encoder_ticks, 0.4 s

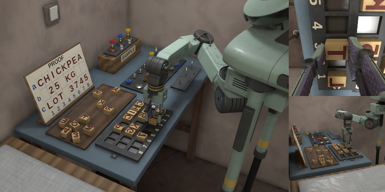R joints 41 98 -73 140 -72 94 -4, 479 152 47, 0 0 -100, 97 26 0, 35. Torso joints 574. Base. Camera -145 913 852, 54 -61 -58, -74 -68 2
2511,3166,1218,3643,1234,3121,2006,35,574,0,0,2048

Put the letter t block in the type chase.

2510,3160,1198,3649,1214,3112,2008,29,574,0,0,2048
